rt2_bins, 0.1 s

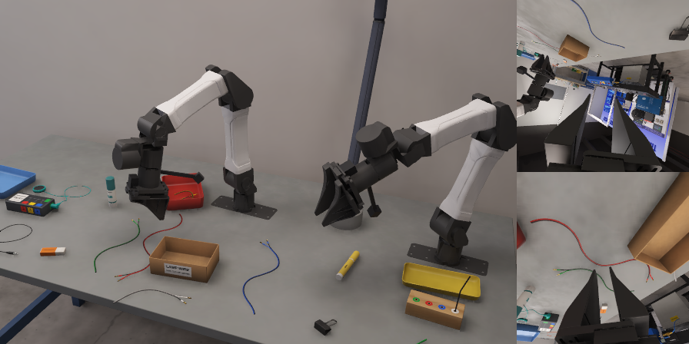R 319 -419 83, 15 -11 -98, 65 76 1, 22. L 323 34 199, 56 -67 -48, 74 67 -8, 40. Camera 1331 343 830, -81 -38 -45, -43 90 1

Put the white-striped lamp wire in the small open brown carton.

0 143 133 128 129 129 130 179 128 128 128 128 128 128 118
